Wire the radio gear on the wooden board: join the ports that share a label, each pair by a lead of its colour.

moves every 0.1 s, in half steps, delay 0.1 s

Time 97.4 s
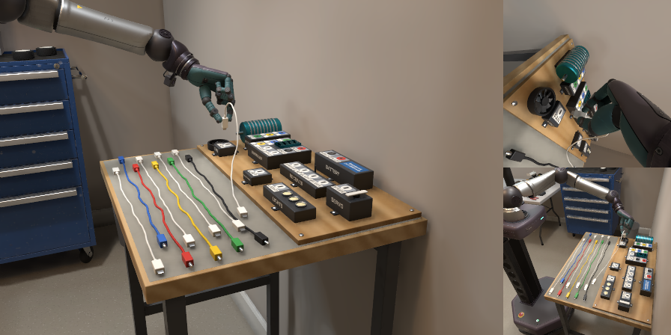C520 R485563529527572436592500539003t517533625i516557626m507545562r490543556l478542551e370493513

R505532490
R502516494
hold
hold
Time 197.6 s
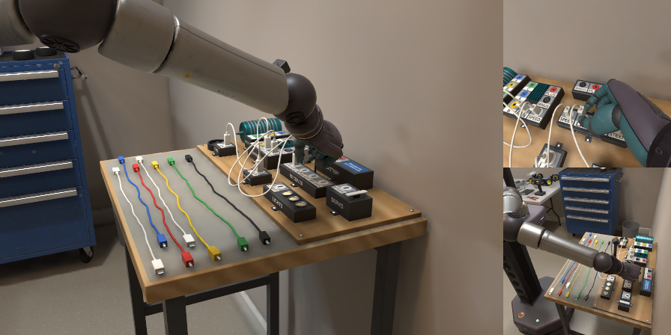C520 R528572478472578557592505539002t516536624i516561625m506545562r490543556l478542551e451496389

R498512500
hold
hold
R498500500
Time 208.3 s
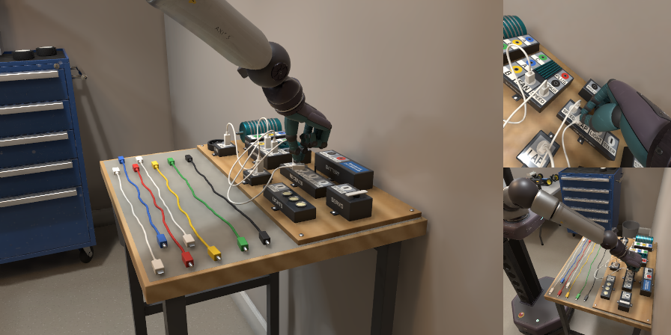C520 R525572482492599514581498558000t515541625i517552626m506544573r490540564l478539558e453472409

R498500500504526506500r500500497
R498500500508538507500m500500498r500501498l501500498
R498498500510544507500m500500499
R498498500510546507500i501496499m500500499r500500499
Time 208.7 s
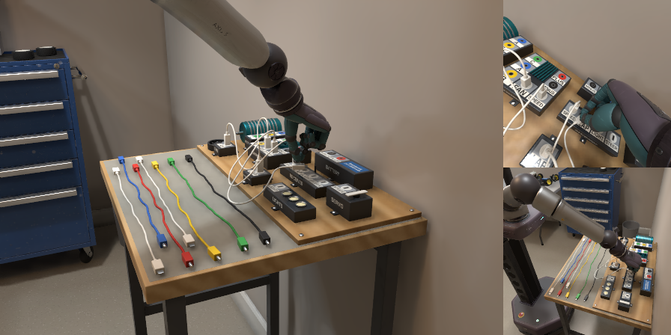C520 R525572482491598517587499549000t515541624i517552625m506544570r490541562l478540556e452468413

R498500500510546507500m500500499l500501500
R498500500512546507500
R498500498512546505500
R498498498512548505500t500504498
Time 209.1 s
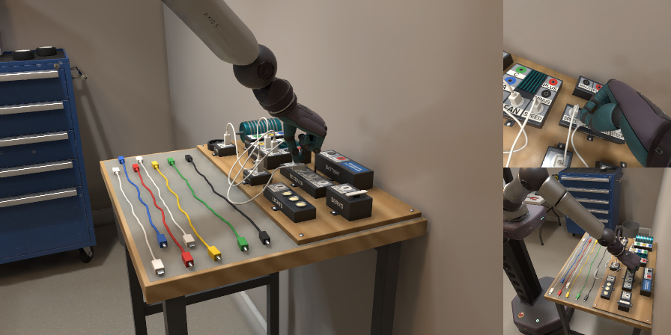C520 R525572483492596525597501525000t515541624i517552626m507544568r490541561l479540555e450461425

R498498498512548503500
R498498498512548503500
R498500498512546501500
R496500500510534501500
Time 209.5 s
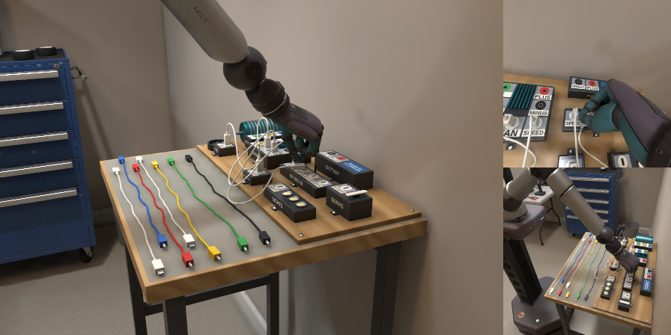C520 R525572483498594534600503499000t514541624i517552626m507544568r490541561l479540555e446456439

R496502504506520500500t501504499
R496504502
R498506502
R498506496
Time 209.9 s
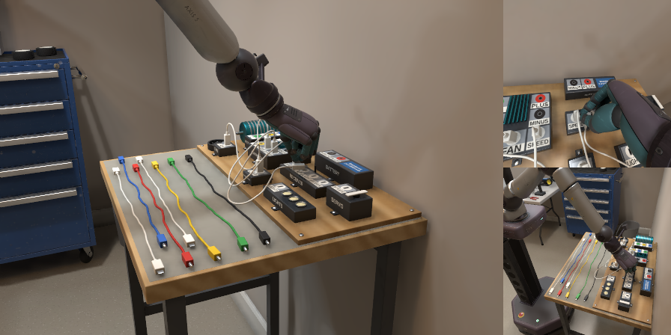C520 R525573483503592538599503484000t514541624i517552626m507544568r490541561l479540555e444456448

R500504492i501497499
R501502482
R503500476t501506498i501495498
R506500468t501512496i501488495m500500499r500501499l500500499
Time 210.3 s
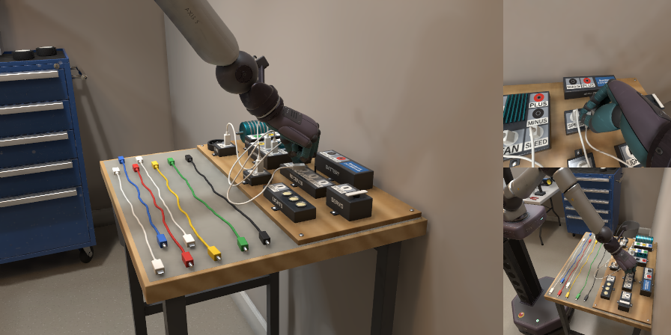C520 R525574482503593538599503484000t515541624i518552626m507544568r490541561l479540555e445456447

R508500463t501511497i501489496m500500497r500501498l500501498
R510500463r500500497
R512500463t501511496i501488496m500500497r499501497l500501498
R512500463t501514495i501485494m500501498l500501498
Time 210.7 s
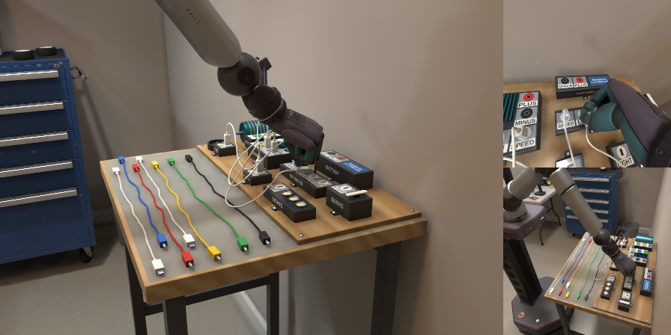C520 R526574477503593538599503484000t515542624i518552626m507544566r490541558l478541553e446456441

R512500465t501516494i501483493m500501498r500501498
R509494475t502519492i502480491l500500499
R503488488t503521491i502479490r500501499
R500480498t503523490i502477488m500500499
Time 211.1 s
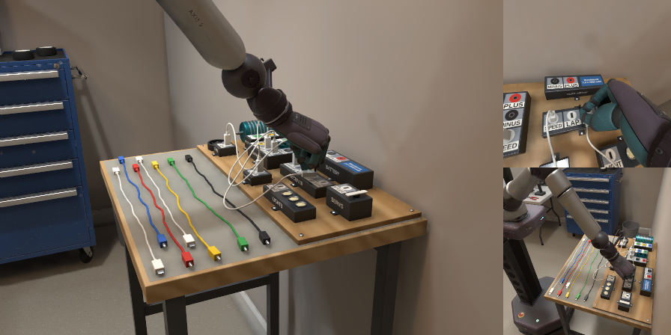C520 R528574472503593538599504484000t515542624i520551626m507545563r490543556l478542552e447457437

R498476500i503477489
R498478500
hold
Rt505520492i504479490
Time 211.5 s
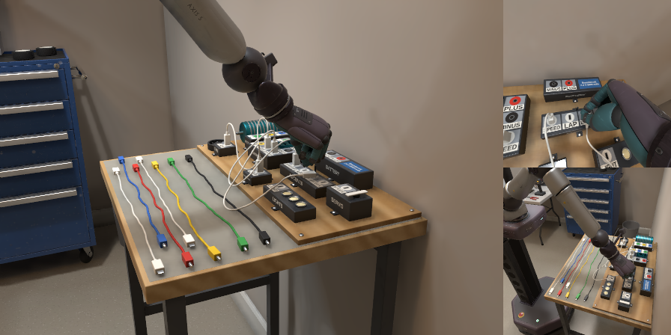C520 R528571472503593538599503484000t512543624i517551625m507545563r490543556l478542551e446455436

Rt504513495i502486494m500501498r500501498l500501498
Rt503506498i501493498m500501497
Rt503503499i502497499m500500501r499500500l501500500
R498498500498496500500t502502498i501498499r500499502l500499501
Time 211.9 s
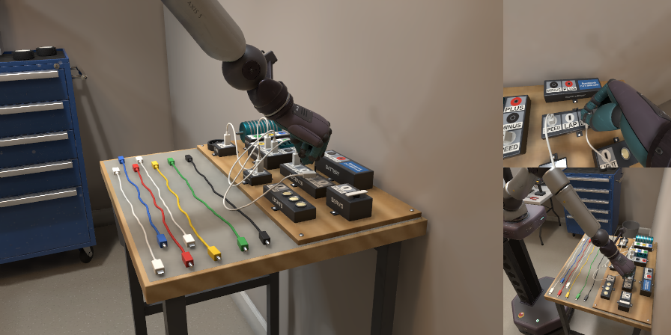C520 R528570472503593538599504484000t512542624i517551625m507546561r490544555l477543550e446454436

R498496500490484501500t502497499i500503500m500499505r500498504l501498503
R500492500482472501500t501490500i499510501m500499506r500499505l502497505
R500490498476464499500t501488500i499513500m500498508r500498508l501499506
R500490498476460499500i498510500m500500506r500498507l500499504
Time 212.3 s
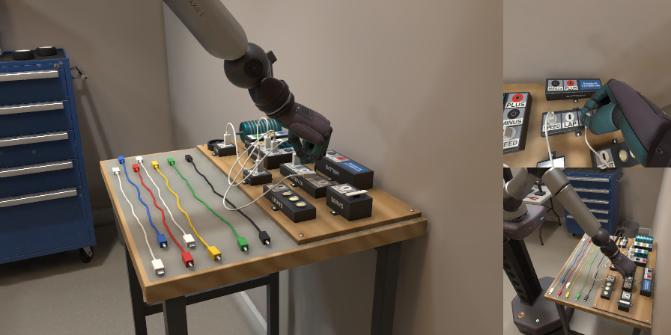C520 R528570472500594534599503490000t514538623i517555626m507544566r490542559l478540553e446454435

R498490500474458498500i499505500m500500502
R498492498474458498500t500499501m500500502r500500502l500500502
R496492500476458495500i499500500m500500502
R496494500476458493500
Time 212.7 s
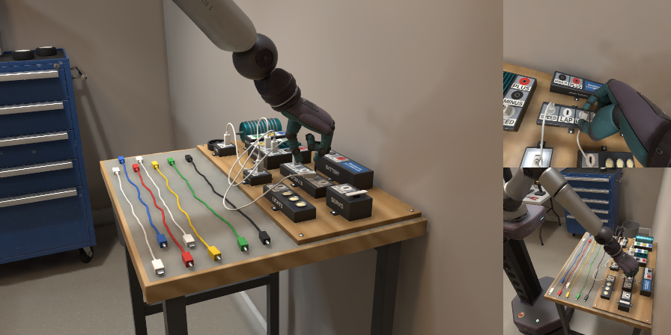C520 R528569472495598519599503513011t514529624i516565626m507544571r490540565l478539558e447455430

R494494502475458491500m500500502l501500501e507508476
R494494502475460489500t500501500
R494494500477460489500
R494494498477460487500l500499501
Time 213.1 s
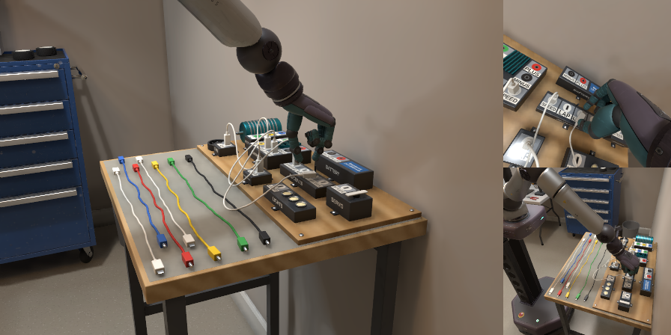C520 R527568471496600504594502535010t514529624i515565626m507543574r490540566l479540559e447456426

R492496500479458487500
R492496500479458485500
R492498500479460485500
R492498498481460483500
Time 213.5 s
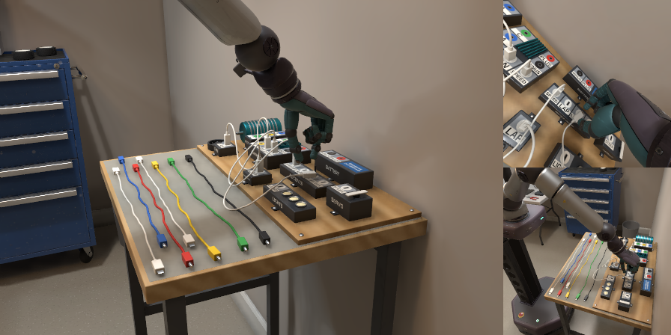C520 R527568471504600491583502556009t514530624i515565626m507543574r490540566l478539560e447456423

R490498501481460481500
R488498499483458481500
R488498499483458479500
R488500497485460479500
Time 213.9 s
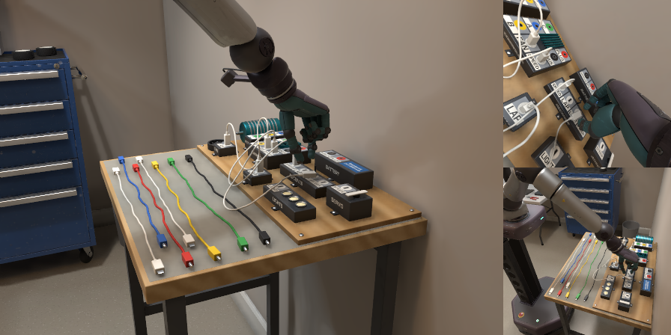C520 R526567471516597483568501573009t514530624i515565626m507543574r490540566l478539560e447455422

R490500497487460479500
R488502497489460479500
R488502497489458477500
R488502497491458477500
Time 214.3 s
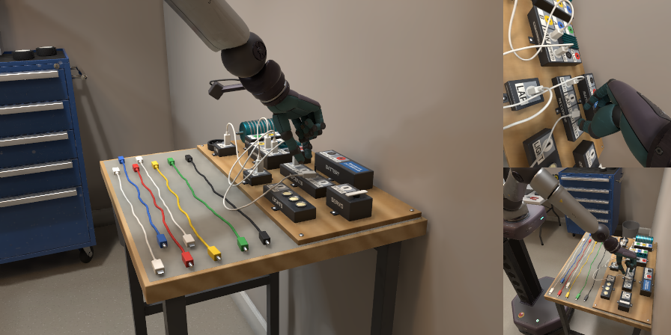C520 R525567470532593480550501587009t514530624i515565626m507543574r490540566l478539560e447455419

R488502497490458475500
R488504495492460474500
R490504495494460474500
R490504495496460474500
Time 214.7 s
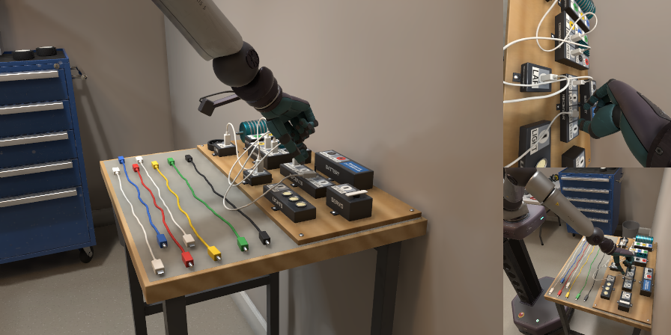C520 R524568470549586485529501596009t514530624i515565626m507543574r490540566l478539560e446456415

R490504495498460474500
R490506493498458474500
R492508493500458474500
R492510495501464478500
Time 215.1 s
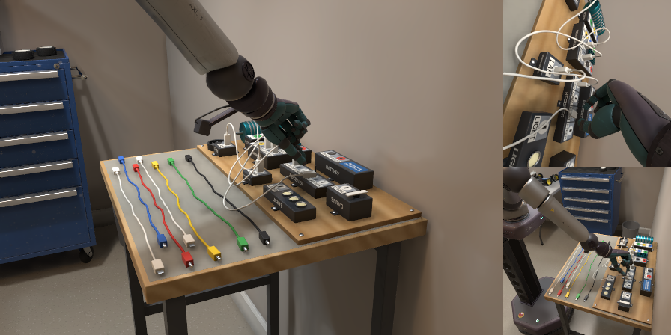C520 R524568469565576498503500600009t514530624i515565626m507543574r490540566l478539560e447461405

R494506496501476486500
hold
hold
hold
